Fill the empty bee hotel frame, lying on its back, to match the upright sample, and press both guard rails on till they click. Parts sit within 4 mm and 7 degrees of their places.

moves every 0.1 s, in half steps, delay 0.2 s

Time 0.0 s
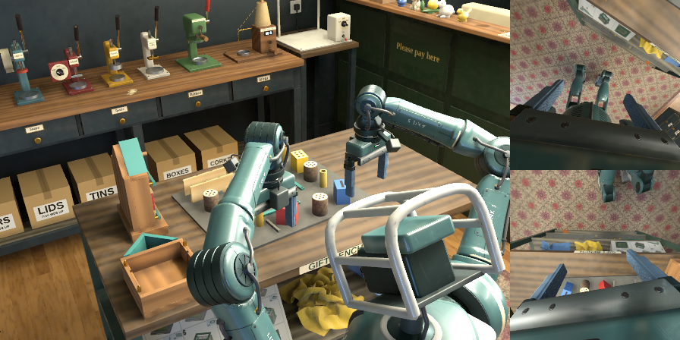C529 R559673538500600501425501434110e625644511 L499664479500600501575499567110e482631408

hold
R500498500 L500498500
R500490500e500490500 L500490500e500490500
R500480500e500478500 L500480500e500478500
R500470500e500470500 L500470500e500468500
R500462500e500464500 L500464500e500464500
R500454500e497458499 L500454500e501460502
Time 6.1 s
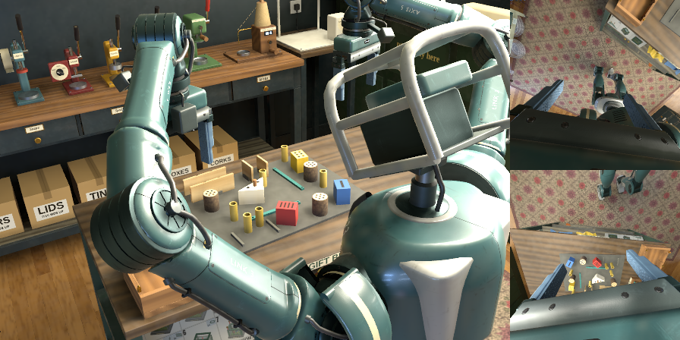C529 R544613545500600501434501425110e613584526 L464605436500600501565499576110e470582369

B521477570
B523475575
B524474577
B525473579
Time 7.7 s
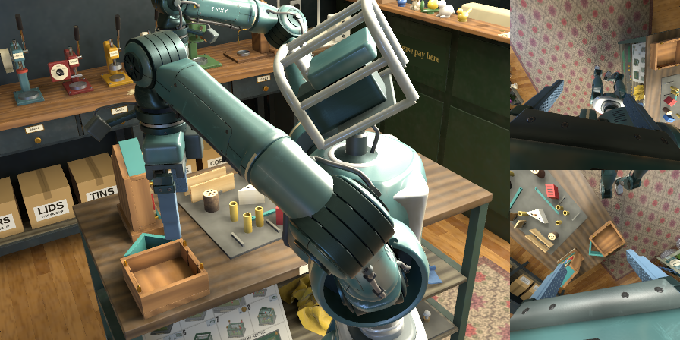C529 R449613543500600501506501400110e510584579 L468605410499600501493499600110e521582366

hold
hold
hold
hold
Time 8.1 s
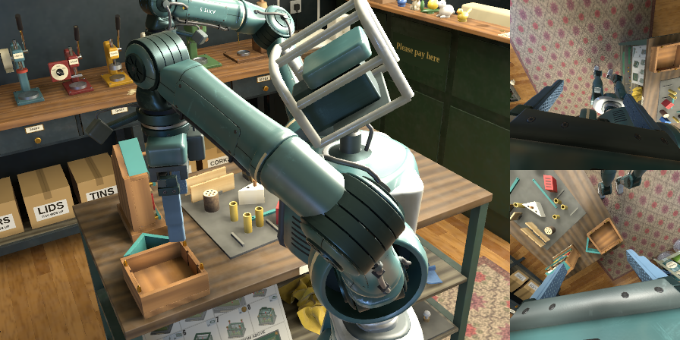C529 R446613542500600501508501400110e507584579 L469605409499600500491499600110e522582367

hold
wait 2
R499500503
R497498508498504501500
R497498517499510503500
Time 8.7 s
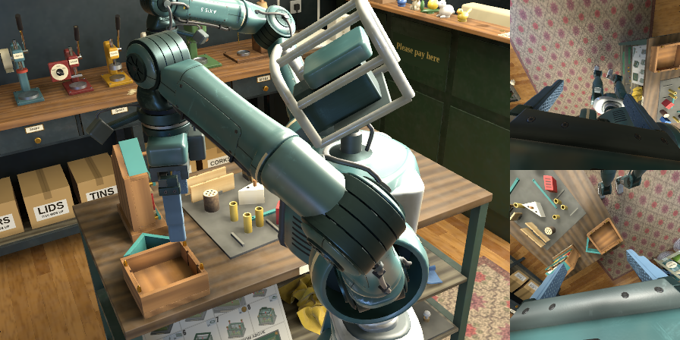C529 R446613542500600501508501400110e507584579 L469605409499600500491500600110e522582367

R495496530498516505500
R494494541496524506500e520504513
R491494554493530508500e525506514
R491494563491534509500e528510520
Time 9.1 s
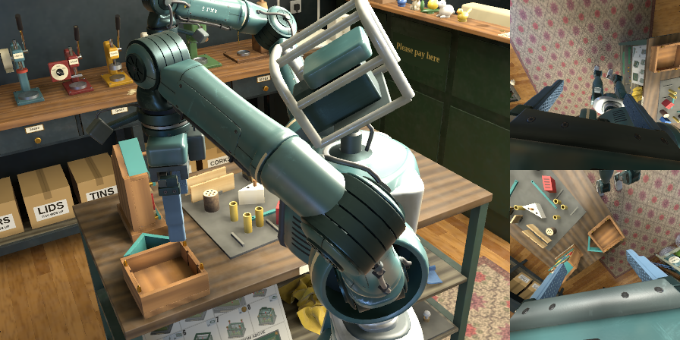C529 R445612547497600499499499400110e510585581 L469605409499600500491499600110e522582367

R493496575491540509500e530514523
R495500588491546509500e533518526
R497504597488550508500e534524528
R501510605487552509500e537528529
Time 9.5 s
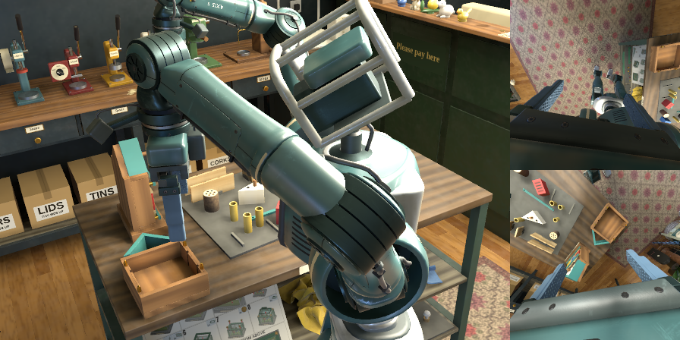C529 R444611565488599494467491406110e517588586 L469605409499600500491499600110e522582367

R505518614484556508500e538532530
R510528618483560506500e536538531
R513538621480562505500e534544532
R518552621479562504500e531548531
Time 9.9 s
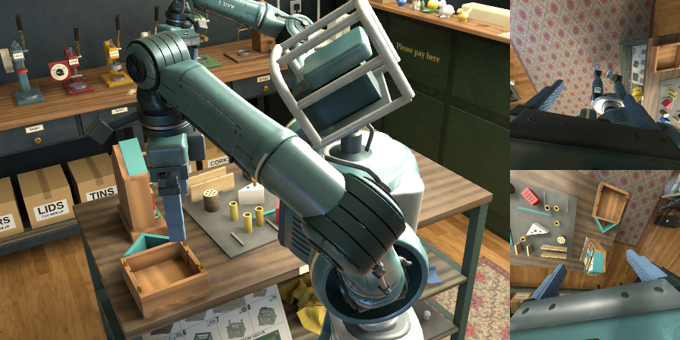C529 R445614586480597490436479426110e524595593 L469605409499600501491499600110e522582367

R521564619480562501500e529552530
R523578614479562497500e523556529
R522590607478560496500
R521602597478560491500
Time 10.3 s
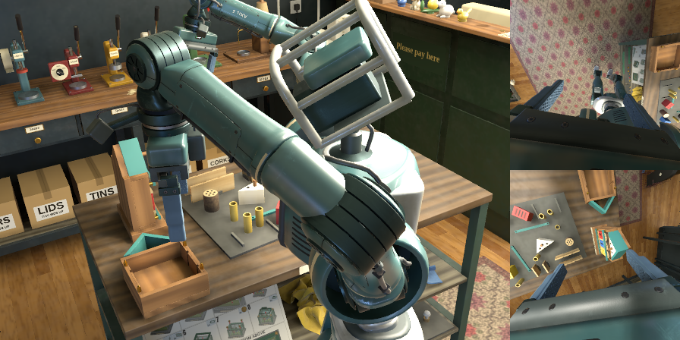C529 R450628615471595485409468473110e530607600 L469605409499600501491499600110e522582367

R518610585479558488500e502560521
R516614572480554487500e496562520
R512618559483550484500e490560516
R506618548485546483500e482558513
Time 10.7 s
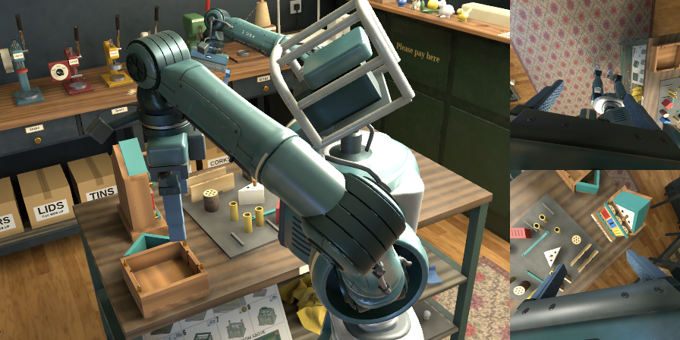C529 R455652635470594482405474519110e531620605 L469605409499600501491499600110e522582367

R500614536487542482500e478556509
R497610526490540480500e472550507
R494600519495536480500e470538504
R491592513496532479500e467536501
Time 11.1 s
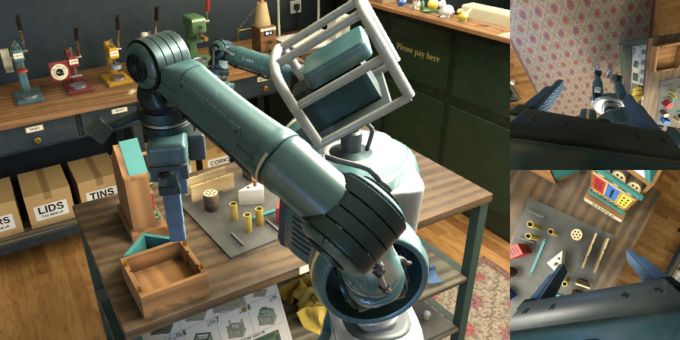C529 R456674643475595480413488549110e526633607 L469605409499600500491499600110e522582367

R489580510499528480500e463530498
R486570507503526483500e462524496
R486560507505524484500e464522496
R484548508508522485500e467520496
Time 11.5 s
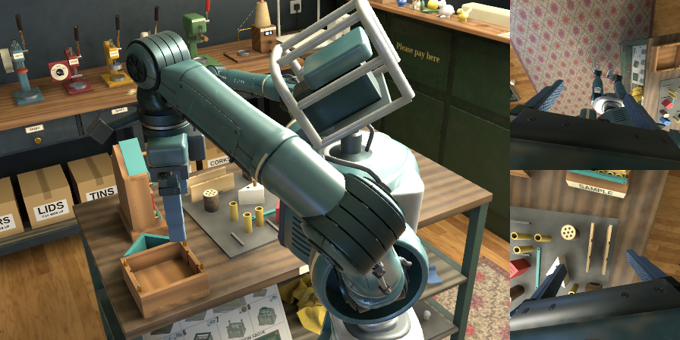C529 R454694646485597483427501568110e518639607 L469605409499600500491500600110e522582367

R484536508509518487500e468516494
R484528508508516489500e470512495
R484522508509514491500e472500494 Le500502500
R487514509510512493500e476496496
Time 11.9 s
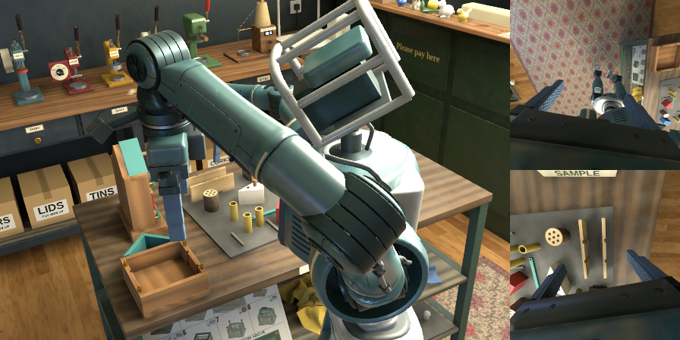C529 R451704647493599490438504579110e511643605 L469605409499600500491499600110e522582366

R487508509510510493500e479496495
R491506509510508493500e482498496
R492504506507506496500e487498497
R496502506505504497500
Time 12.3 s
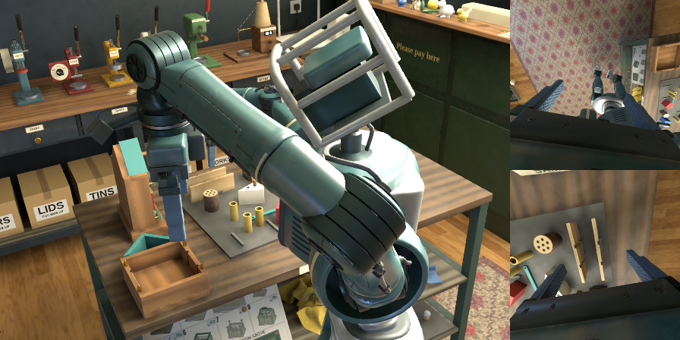C529 R448707649499600497446501584110e506643604 L469605409499600500491500600110e522582367

R497500504504504498500
hold
hold
hold
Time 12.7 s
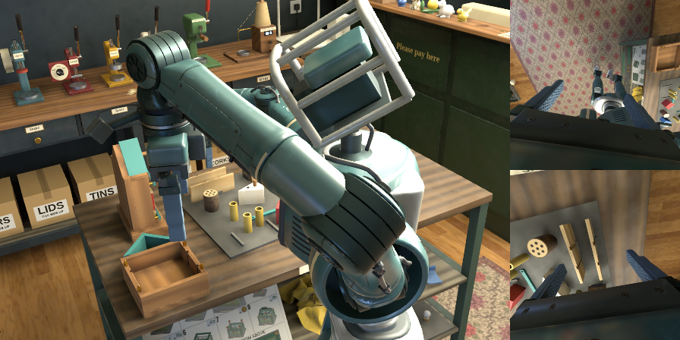C529 R447707650500600500449500586110e505642604 L469605409499600500491500600110e522582367

hold
R503506501500500500460
R503512501500500500460
R503514501500500500460
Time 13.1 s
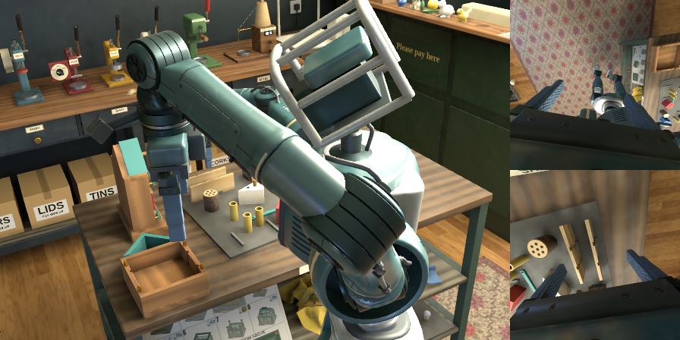C529 R447708650500600500449500586101e505642604 L469605409499600500491500600110e522582367

R501512502500500500460
R503512501500500500460
R503512501500500500460
R503512501500500500460
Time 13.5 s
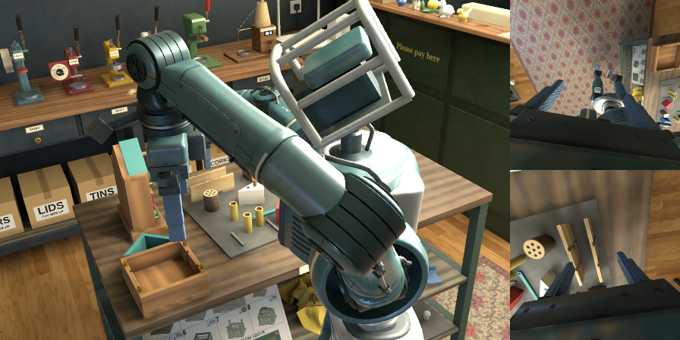C529 R448711651500600500449500586065e505643604 L469605409499600500491499600110e522582367

R503512501500500500460
R503512501500500500468
R503512501
R503512501
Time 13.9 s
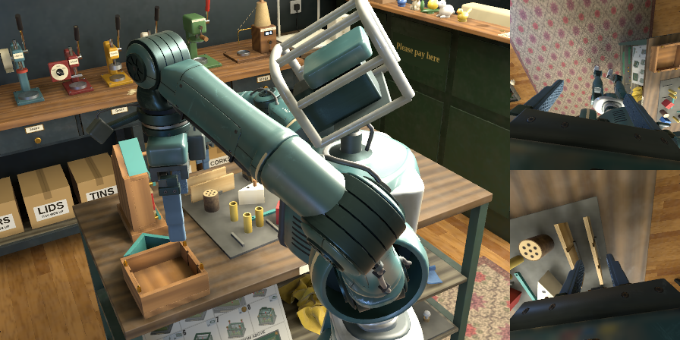C529 R448713651500600500449500586033e505644603 L469605409499600500491500600110e522582367

R503512501502502499500
R503512501
R503514501
R502524499
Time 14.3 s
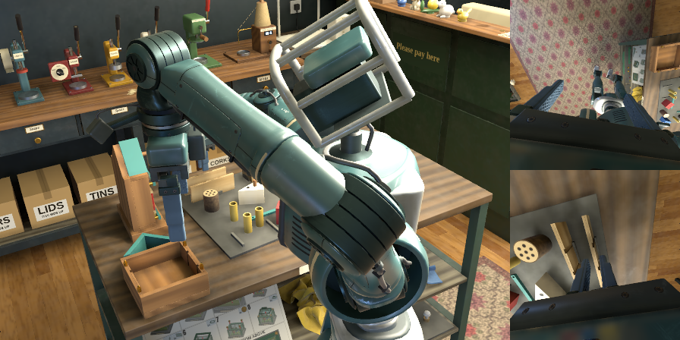C529 R449715651501600501450499586019e505644603 L469605409499600500491500600110e522582367

R500532500
R500536500
R500532500
R500518500
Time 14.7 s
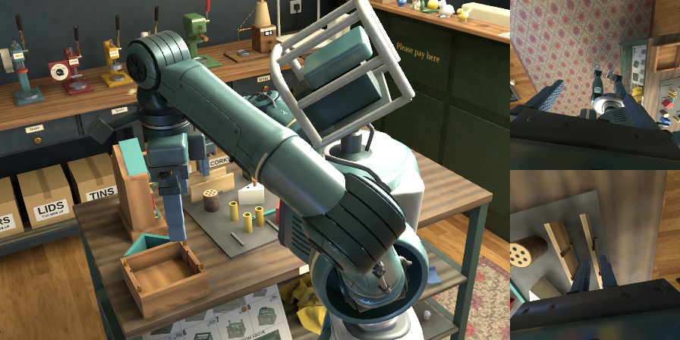C529 R449722651501600501449499586019e503646603 L469605409499600500491500600110e522582367

R500506500
hold
R500500500500500500481
hold
hold
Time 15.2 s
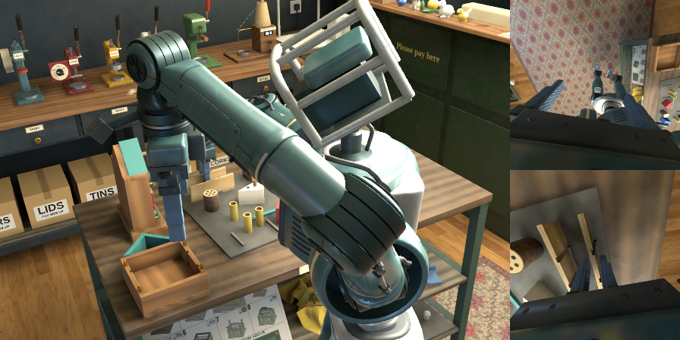C529 R449724651501600501449499586019e502647602 L469605409499600500491500600110e522582367

hold
hold
hold
R500496500
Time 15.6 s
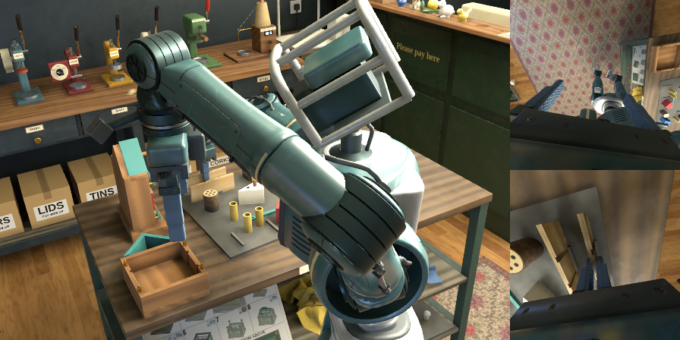C529 R449724651501600501449499586007e502647602 L469605409499600500491500600110e522582367

R500476500
R500454500
R502432499500498500500
R502422495500494500500
R504420482500486500500
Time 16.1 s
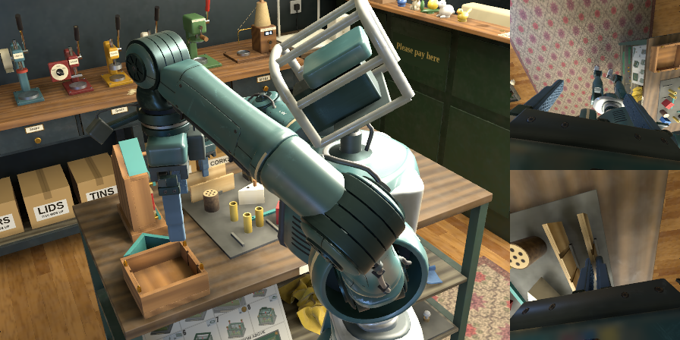C529 R449715651500600501449499586007e505644604 L469605409499600500491500600110e522582367

R506426468500478500500
R505450457500468500500
R506478450499464498500
R507494447499462498500
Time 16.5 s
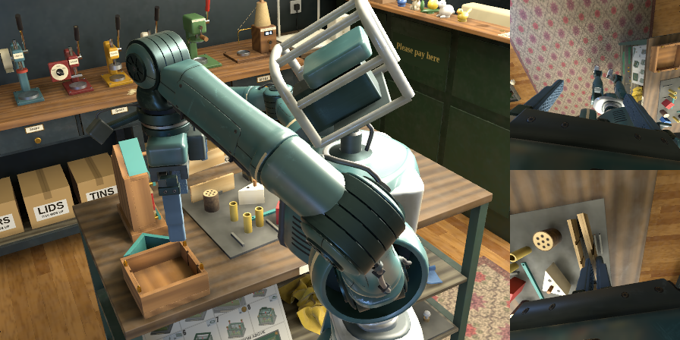C529 R450701646500600502439499579007e514641606 L469605409499600500491500600110e522582367

R507500447498462501500
R507500447498462501500
R507500447500462500500
R507500447500462500500
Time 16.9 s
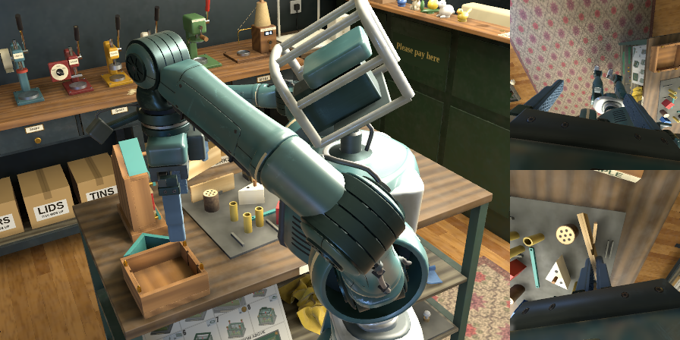C529 R451700633500600501417499555007e521640607 L469605409499600500491500600110e522582367

R507500447497462499500
R507500447497462499500e517504503
R507500447500462500500e517504503
R507500447500462500500e514502502
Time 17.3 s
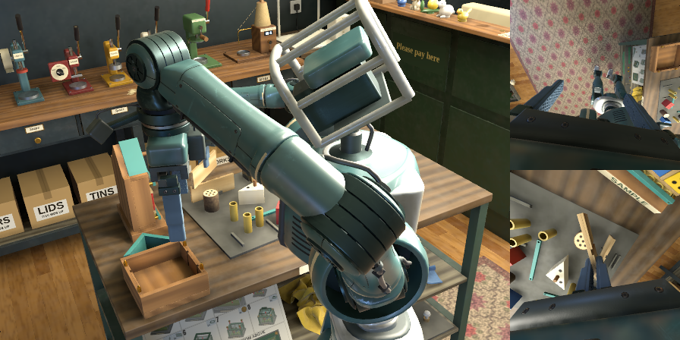C529 R452700623500600501405500532007e526640607 L469605409499600500491500600110e522582367

R507500447500462500500e510500502
R507500447500462500500e510500502
R507500447500462500500e507500501
R505500448497462499500e504500503
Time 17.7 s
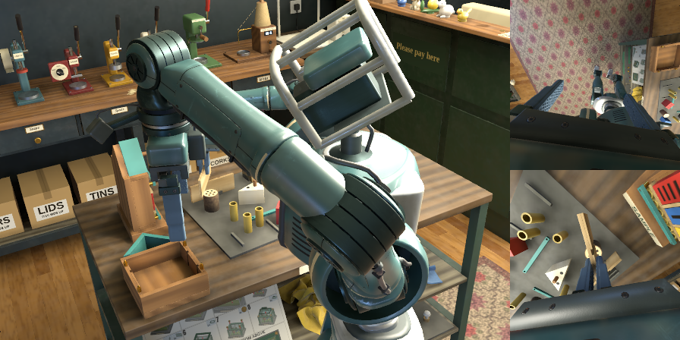C529 R454700610499600501400499500007e529640607 L469605409499600500491500600110e522582367

R505500448497462499500e501500502
R503500447500462500500e497500499
R501500448500462500500e493500499
R497500450500462500500e487500500
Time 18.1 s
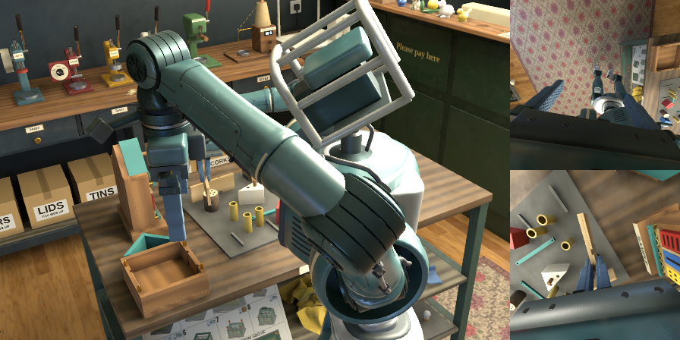C529 R455700600500600500403500475007e529640607 L469605409499600500491500600110e522582367

R493500450500462500500e484502499
R491500451500462500500
R489500452500462500500
R485502452500464500500
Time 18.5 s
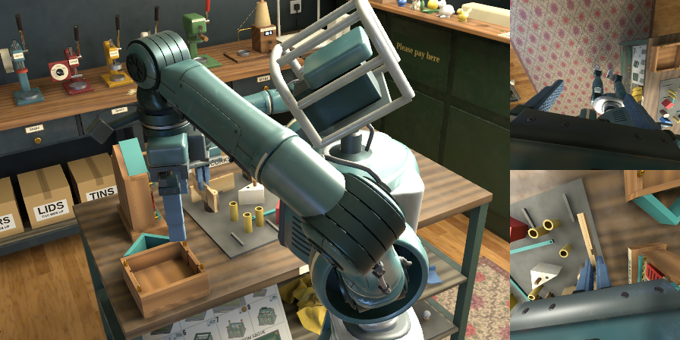C529 R453700587499600500417500445007e525640607 L469605409499600500491500600110e522582367

R482502451500462500500
R480502452500462500500
R479502453498462501500
R477500453498462501500
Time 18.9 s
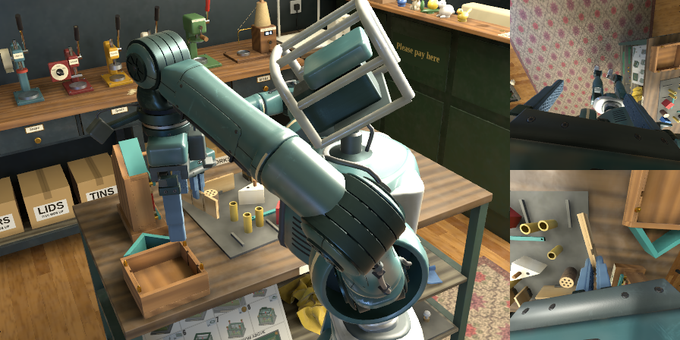C529 R450700577500600500436500423007e518641607 L469605409499600500491500600110e522582367

R477500453500462500500
R477502453500462500500
R477502453500462500500
R477502453500462500500e451498487
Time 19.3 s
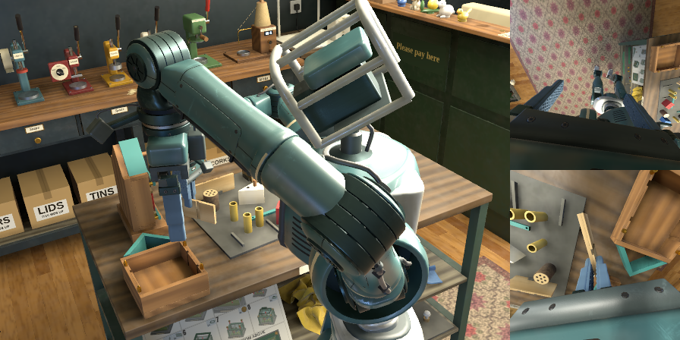C529 R444701566500600500460500408007e509641605 L469605409499600500491500600110e522582367

R477502453500462500500e454496485
R476500452501462502500e456498484
R479500453500462500500e454500480
R477500453500462500500
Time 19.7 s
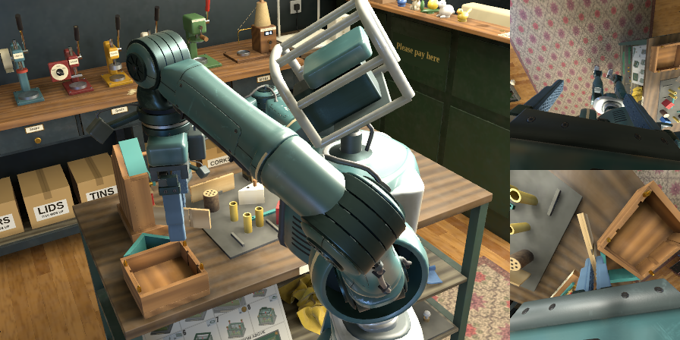C529 R440701557500600500485500401007e498641601 L469605409499600500491500600110e522582367

R477502453500462500500
R477502453500464500500
R477502453500464500500
R479502453501462502500
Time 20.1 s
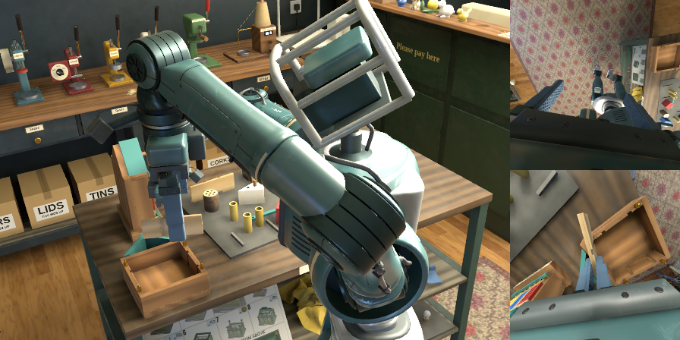C529 R435701547500600500514500401007e489641596 L469605409499600500491500600110e522582367

R478502455499464503500
R482500464498470501500
R487500475500480500500
R494500487500490500500
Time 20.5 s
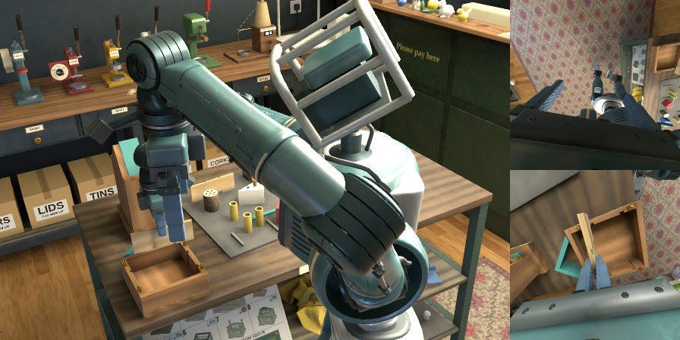C529 R429702536500600500542500409007e481642591 L469605409499600500491500600110e522582367

R498500496
hold
hold
R499512498
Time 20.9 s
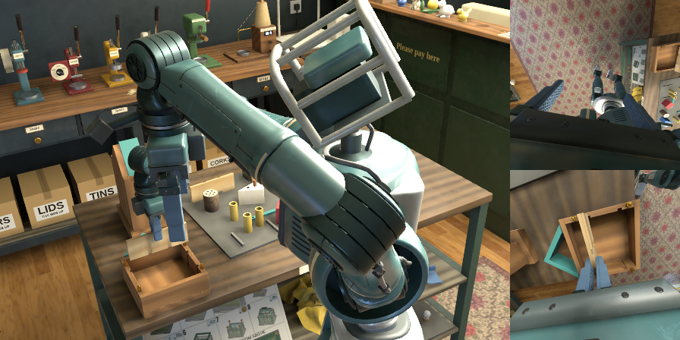C529 R428702535500600499546500411007e479642590 L469605409499600500491500600110e522582367

R498522496
R496528496502500499500
R496526496
R498520496
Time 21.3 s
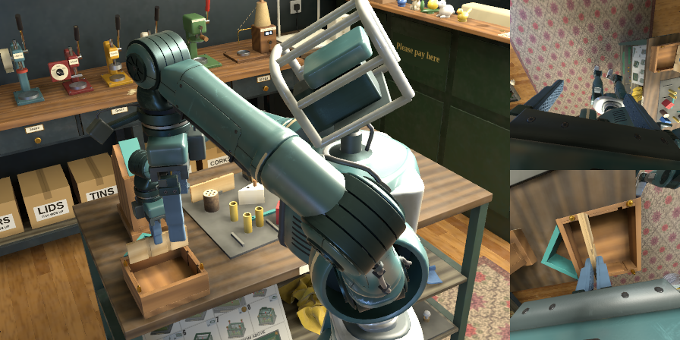C529 R428707534500600500546500411007e478644589 L469605409499600500491500600110e522582367

R500516500
R501516502
R500516500
R499510498
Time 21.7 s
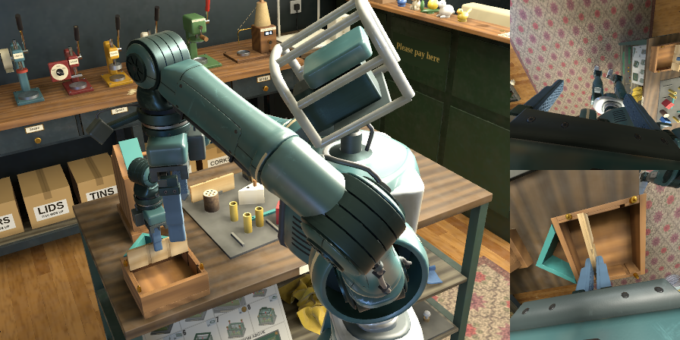C529 R428710534500600500546500411007e478645588 L469605409499600500491500600110e522582367

R500504500
hold
hold
R500522500
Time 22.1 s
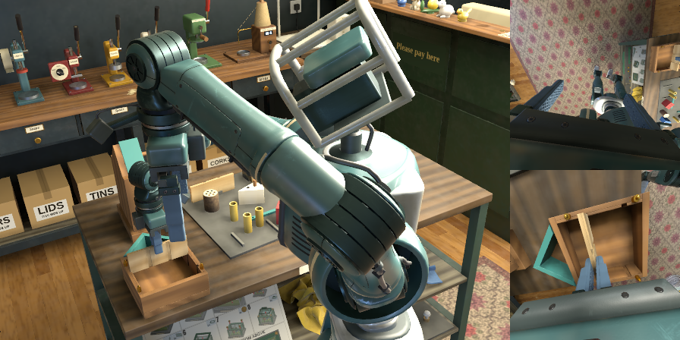C529 R428712534500600500546500411007e478646588 L469605409499600500491500600110e522582367

R500542500e496506496
R499550498
R499544498
R500528500
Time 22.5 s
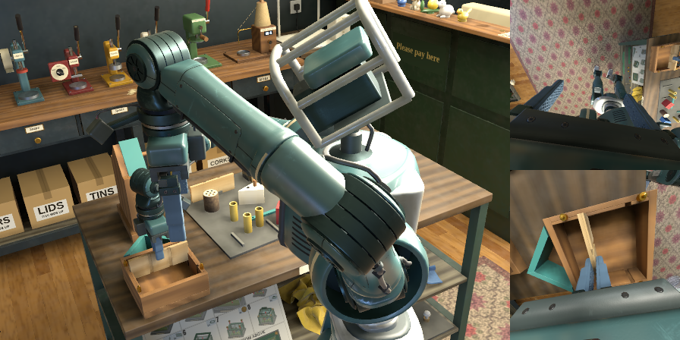C529 R428720534500600501546500411007e477647587 L469605409499600500491500600110e522582367

hold
R500500500
hold
R500500500500500500510
R500500500500500500508
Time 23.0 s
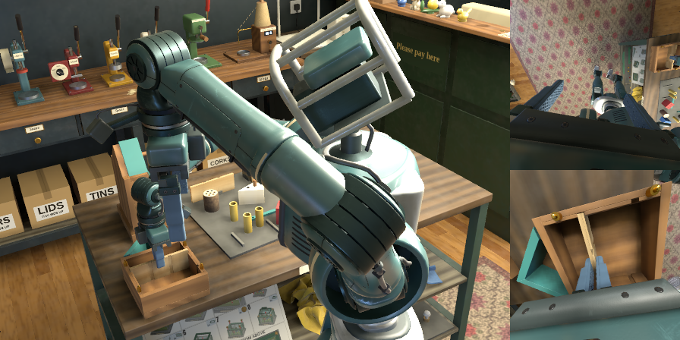C529 R428723534500600500546500411007e477649587 L469605409499600500491500600110e522582367

hold
hold
R500496500
R500478500
